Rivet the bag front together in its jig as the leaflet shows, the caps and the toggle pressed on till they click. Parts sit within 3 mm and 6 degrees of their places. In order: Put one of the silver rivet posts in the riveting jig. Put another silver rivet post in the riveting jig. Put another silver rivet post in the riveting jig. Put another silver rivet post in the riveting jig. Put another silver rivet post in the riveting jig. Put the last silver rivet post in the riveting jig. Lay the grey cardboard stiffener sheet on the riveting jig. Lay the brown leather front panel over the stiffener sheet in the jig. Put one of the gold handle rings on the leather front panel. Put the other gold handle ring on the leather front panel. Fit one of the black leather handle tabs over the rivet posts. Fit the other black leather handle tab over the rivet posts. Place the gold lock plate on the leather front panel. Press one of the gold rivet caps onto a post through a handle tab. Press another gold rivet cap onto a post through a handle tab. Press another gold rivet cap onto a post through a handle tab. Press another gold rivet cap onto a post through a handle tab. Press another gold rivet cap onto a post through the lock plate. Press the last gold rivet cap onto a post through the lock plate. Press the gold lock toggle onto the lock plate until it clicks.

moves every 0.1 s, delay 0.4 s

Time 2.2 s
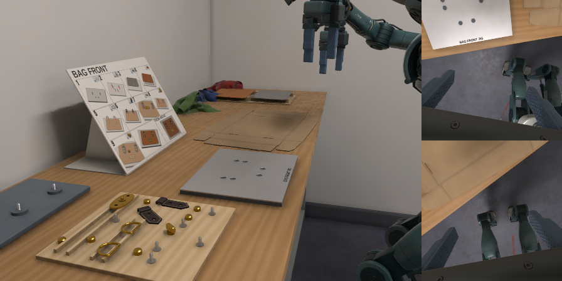C516 R598538582501600500565499576110e653511624 L563521490501600501565499576110e594489425

hold
R500497500 L500497500
R500490500e500491500 L500490500e500491500
R500482500e500482500 L500482500e500482500
R500476500e500477500 L500477500e500477500
R500475500e500476499 L500475500e501475501
R500476500e500477500 L500476500e501477501
R500481500e500480500 L500480500e500480500
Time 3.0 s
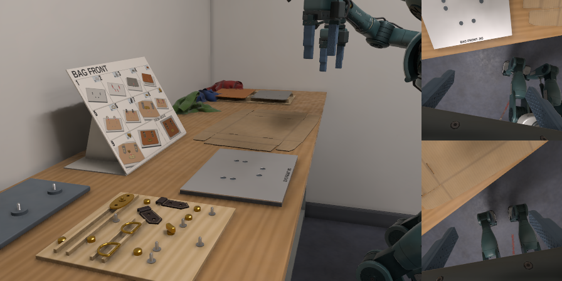C516 R598535582501600500565499576110e653509624 L563518490501600501565499576110e594488426

R500488500e500485501 L500488500e498486498
hold
hold
hold
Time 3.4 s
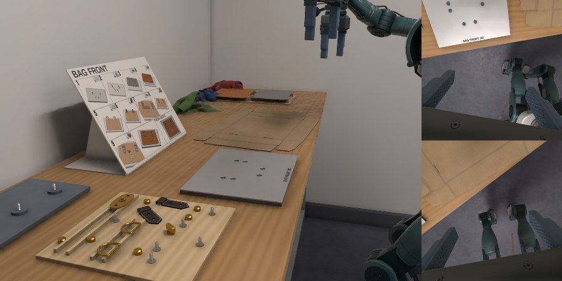C516 R598525582501600500565499576110e653499623 L563508490501600501565499576110e595477426

hold
hold
hold
B501502501
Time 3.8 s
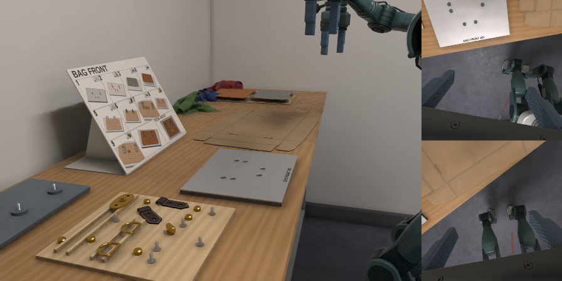C516 R598523582501600500565499576110e653496624 L563506490501600501565499576110e594474425

B501506503
B502509505
B503512506
B503515507
B504518509
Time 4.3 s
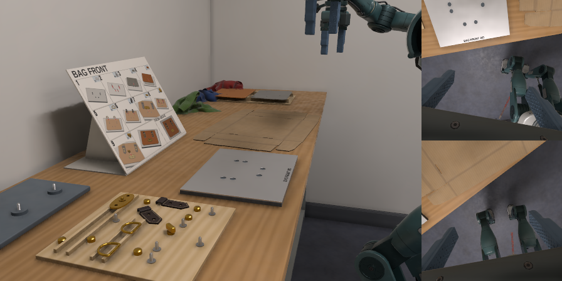C516 R597523582501600500565499576110e653496624 L563506490500600501565499576110e594474425

B504520511
B505523512
B505525513
B506528514
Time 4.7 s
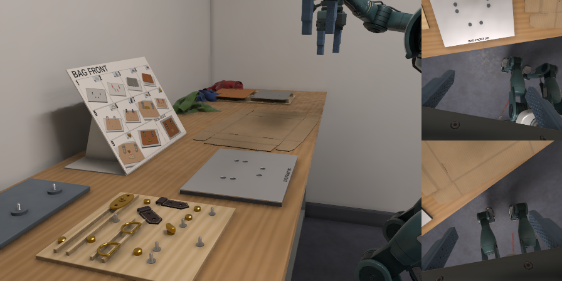C516 R592523578501600500564499577110e647496620 L560506485500600501564499577110e592474421

B507530516
B507532517
B507534517
B508536518
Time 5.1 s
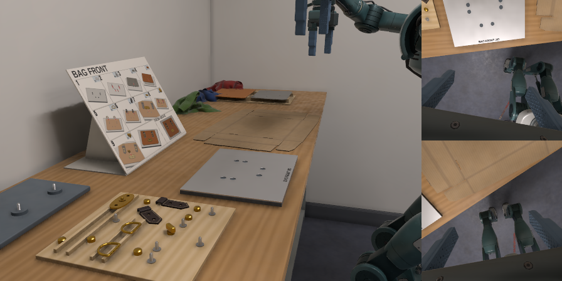C516 R583523569501600500561499579110e636495613 L553506475500600501561499579110e587474412

B508537519
B508538520
B508539520
B508540521
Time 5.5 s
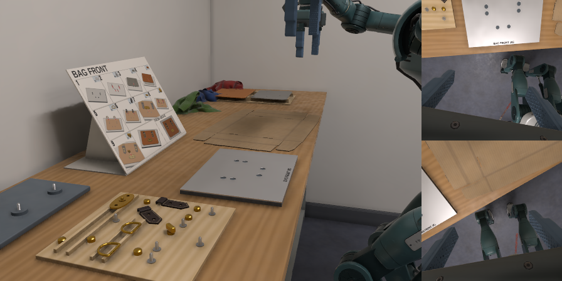C516 R570523555501600501557499582110e621496602 L545506460500600501557499582110e582474399

B508541521
B509541521
B509541521
B509541521
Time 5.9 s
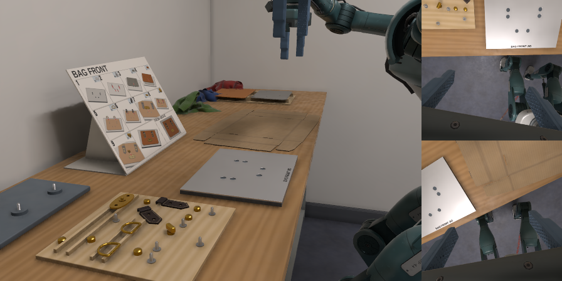C516 R555523539501600501553499585110e603495588 L535506442500600501552499585110e576474383

B508540521
B508539520
B508539520
B508537519
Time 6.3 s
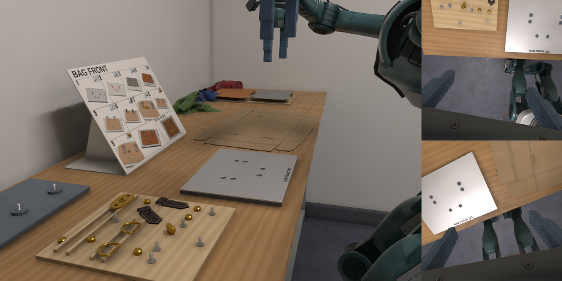C516 R540523520501600501547499588110e585495573 L526506423500600501547499588110e571474366

B508536519
B507535518
B507532517
B507531516
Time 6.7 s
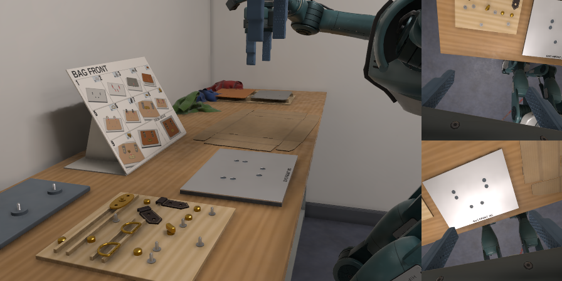C516 R526523500501600501542499591110e568495556 L519506403500600501542499591110e567474349

B506528515
B505526513
B505524512
B505522511
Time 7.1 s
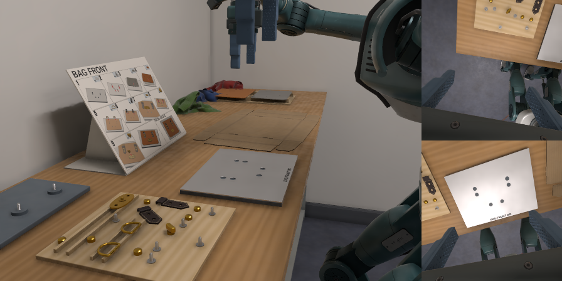C516 R516523483501600501537499593110e554495541 L513506385500600501537499593110e564474334

B504518510
B504515508
B503512506
B502509505
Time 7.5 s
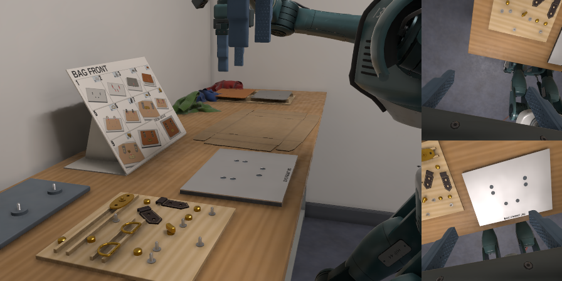C516 R508523469500600501533499594110e545495528 L510506371500600501533499594110e562474322

B501506503
B501503502
hold
hold
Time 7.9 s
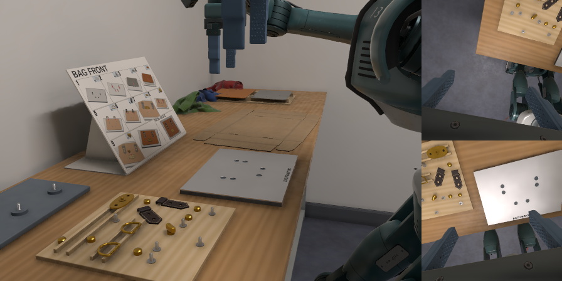C516 R504523461500600501531499595110e539495521 L508506363500600501530499595110e562474315

hold
hold
hold
L499501499
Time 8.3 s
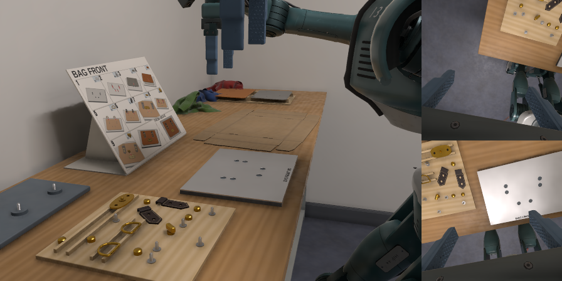C516 R503523459500600501530499595110e537495519 L508506361500600501530499595110e562474313

L498503498501498500500
L497507497503497500500
L495511495504496500500
L493515495505495499500
L491518495506494499500
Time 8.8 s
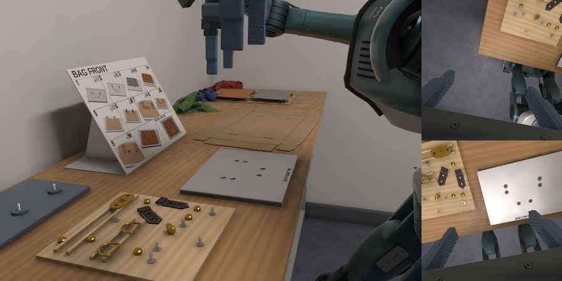C516 R503523459500600501530499595110e537495519 L507506360500600501530499596110e562474313

L490522496507493498500
L489525499508493498500
L487529502508493497500e491528495
L485531507507494497500e484533497
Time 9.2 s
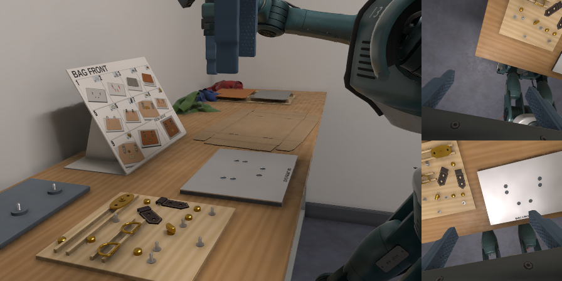C516 R503523459500600501530499595110e537496519 L505511359501600508523492597110e561480311

L483533513507496497500e479534500
L483535519506497496500e477532503
L483535524505498496500e474530507
Re501500500 L484534529503499496500e471527510
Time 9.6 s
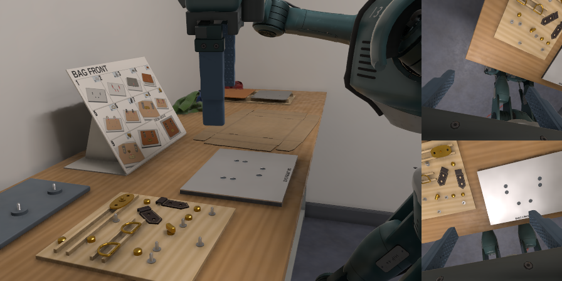C516 R503523459500600501530499595110e537496519 L500522359503598519513480597110e558491308

L484531534501501497500e468523513
L485528539500502498500e466517517
L487526540498503499500e467513519
L488523539496504500500e466507522
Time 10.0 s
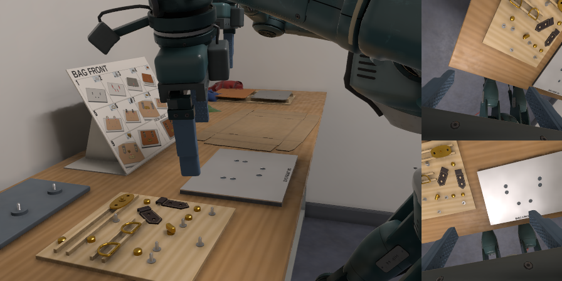C516 R503523459500600501530499595110e537496519 L493537368508596528507472596110e548505310

L489519538495505501500e468503523
L491516536494505502500e470499524
L493514533493505504500e472495525
L493512529493505505500e476493523
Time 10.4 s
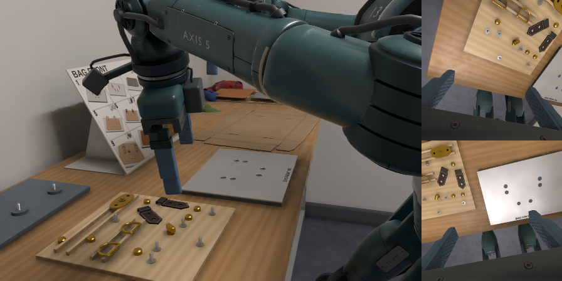C516 R503523459500600501530499595110e537496519 L487548384512596525510473596110e534513317

L493509524493504505500e479491522
L493507520493504505500e482490520
L494506516493503505500e485488517
L495504512494503504500e488489515
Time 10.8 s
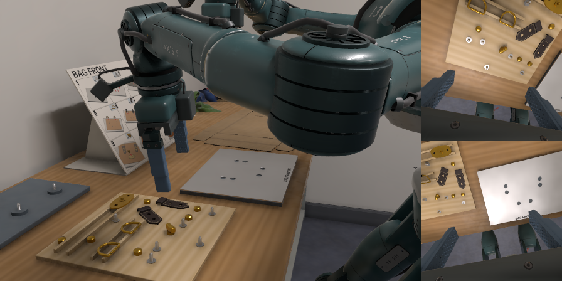C516 R503523459500600501530499595110e537496519 L483555399510598515518483597110e521513327

L496502508495502504500e492492511
L497501506497501503500e496494507
Le498496503
L499501501499501500500
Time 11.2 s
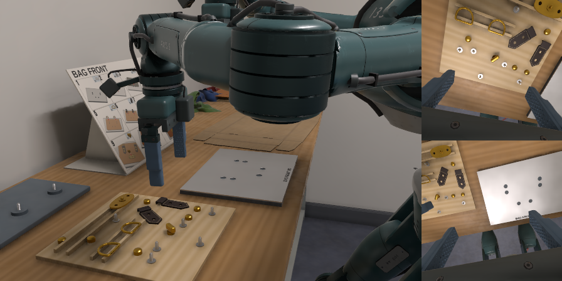C516 R503523459500600501530499595110e537496519 L481558407503600504524495597110e513509336

hold
hold
R508505512500500500482e507496516 L506506507
R516511524e517490534 L512513515500500501460
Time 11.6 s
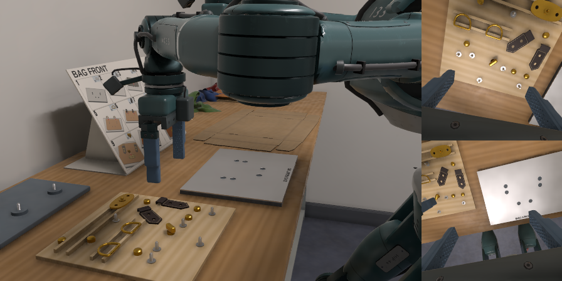C516 R503523459500600501530499595110e537496519 L480559409500600500526500597110e510506340

R522516535e525487544 L519520524500501501460
R525518538e530486545 L523525527500502500460
R526519540e531494542 L524526528500502500460
R526519540 L523524527501502500460
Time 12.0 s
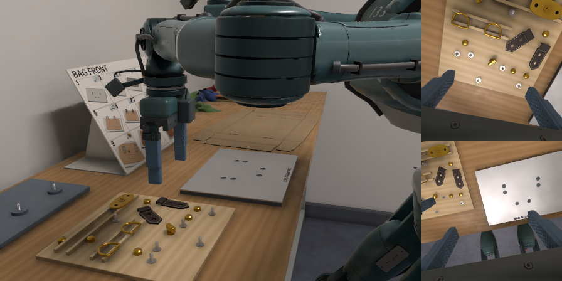C516 R505524462500600501530499595103e538495521 L481561410500600500526500596110e510506340

R526519541 L520522524501502500460
R526519540 L516520520500502500460
R526519540 L510517513500501500460
R526519541 L506514507500500500463
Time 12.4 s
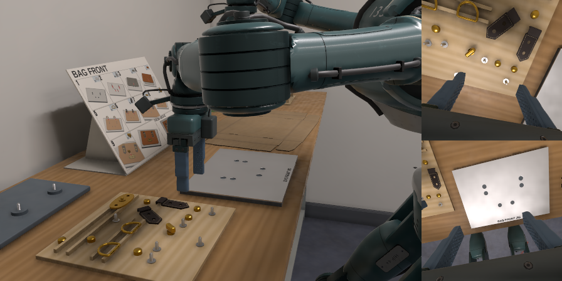C516 R515532478500600501530499595092e550491540 L490571422500600500529501596075e506510347

R526519541
R526519540 L501502501
R525518538500500500500
R523516535
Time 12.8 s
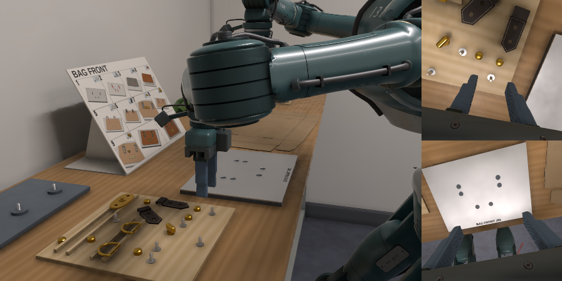C516 R526540495500600500530500595092e565497555 L496579429500600500530500595039e503514354

R521514532e544503511
R517512527e536502507
R513510520
R510508515
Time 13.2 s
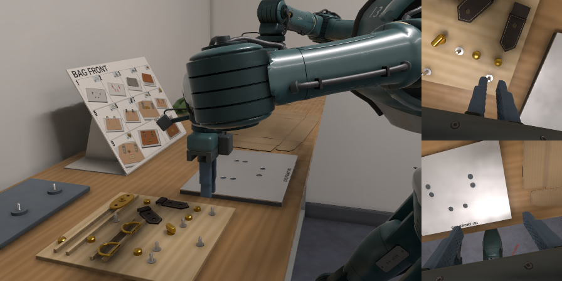C516 R537548511500600500530500595092e585503566 L497580429500600500530500595016e503515355

R505504508
hold
hold
R500500500 L501507498
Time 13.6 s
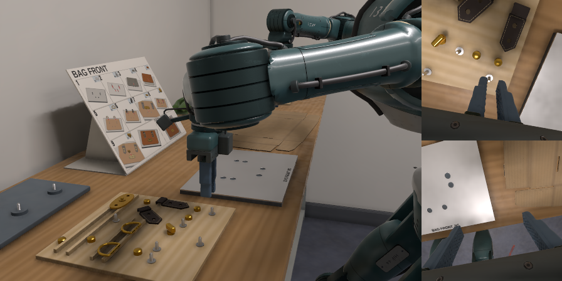C516 R544553522500600500530500595092e601505569 L497580429500600500530500595016e503515355

L502513497
L502516497
L500514499
L500512499
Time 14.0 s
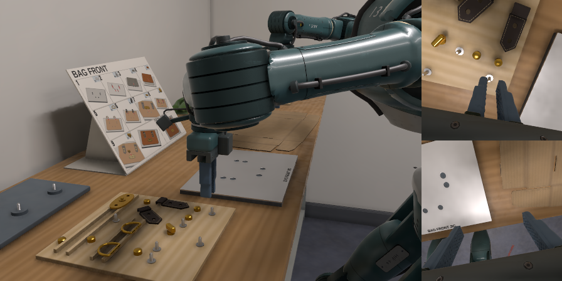C516 R545554523500600500530500595092e604505569 L497580429500600500530500595016e503515355

L500510500
L500507500
L500505500
hold
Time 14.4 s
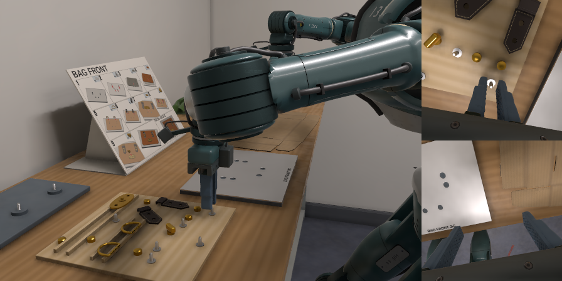C516 R545554523500600500530500595092e604505569 L497586428500600500530500595016e504518354

hold
L500500500500501500484
hold
hold
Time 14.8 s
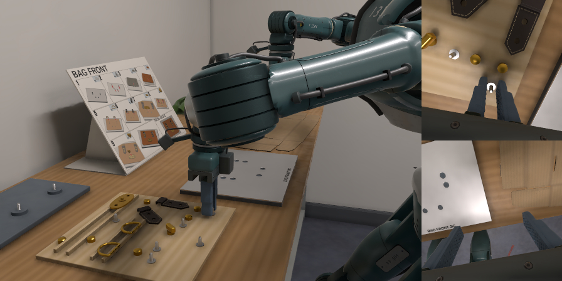C516 R545554523500600500530500595092e604505569 L497589428500600500530500595016e504520354

hold
hold
hold
L500492500
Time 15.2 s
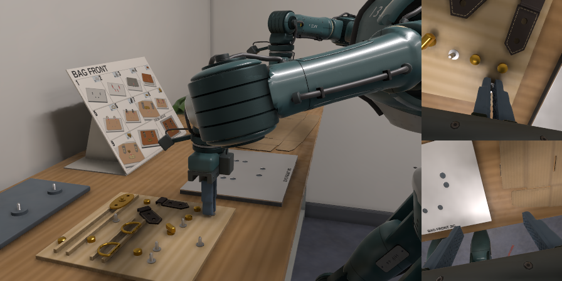C516 R545554523500600500530500595092e604505569 L497589428500600500531500595005e504520354

L500483502
L501475507e496486504
L503472515
L507480531
L510491546
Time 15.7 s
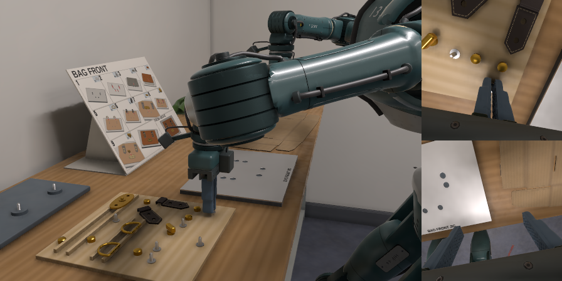C516 R545554523500600500530500595092e604505569 L497587428500600500531500595005e504519354

L512498554
L512500555e493503555
L511501553501499500500e497501552
R500500500 L511500554
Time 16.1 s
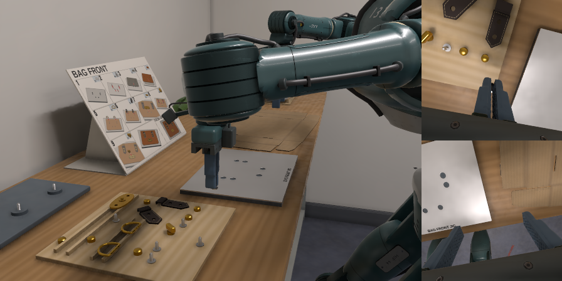C516 R545554523500600500530500595092e604506569 L499578437500600500531500595005e501515360

L511500554
L512500555
L512500554
L512500554
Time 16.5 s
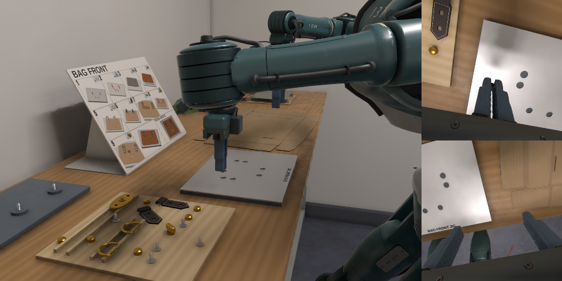C516 R545554523500600500530500595092e604506569 L504578460500600499531501595005e498516383

L511500551e520498549
L510501547e523498547
L508506539e522501537
L506512530
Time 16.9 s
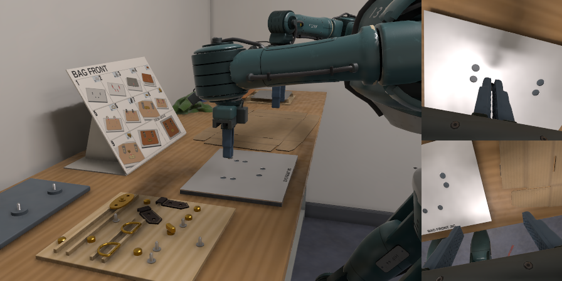C516 R545554523500600500530500595092e604506569 L510578483500600499530500595005e502518406

L502516516
L501516506
L499510501
L499504500
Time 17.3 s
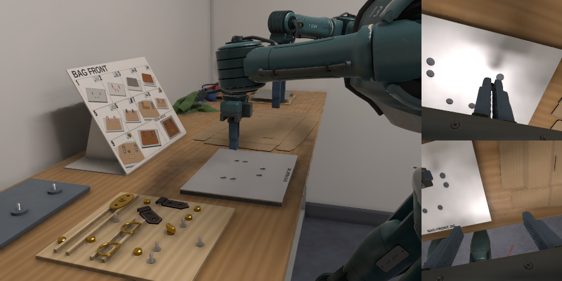C516 R545554523500600500530500595092e604505569 L514579502500600500530500595005e511518425

hold
hold
L500504499
L501507499
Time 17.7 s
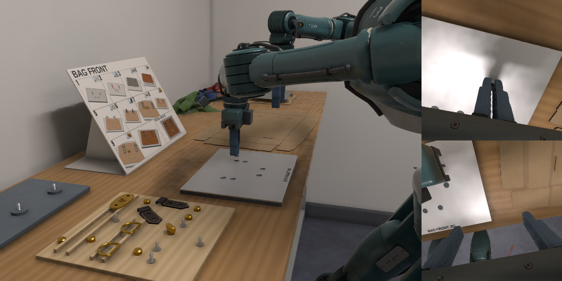C516 R545554523500600500530500595092e604506569 L514584505500600500531500595005e515521430

L500507499
L500504500
L500503500
L500503500500501500500
L500503500
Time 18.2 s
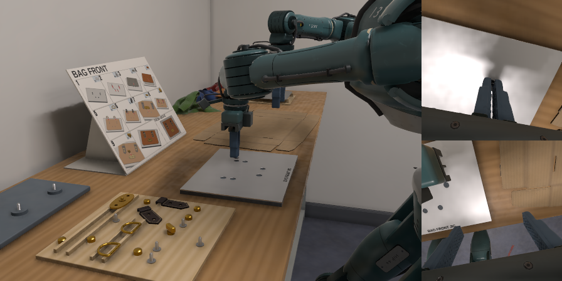C516 R545554523500600500530500595092e604506569 L515586504500600500531500595005e515522430

L500503500
hold
L500501500
hold
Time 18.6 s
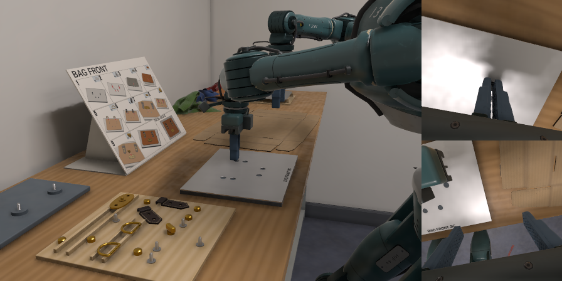C516 R545554523500600500530500595092e604506569 L514588504500600500531500595005e515522430

hold
L500501500500500500514
L500501500500500500507
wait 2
L500496500
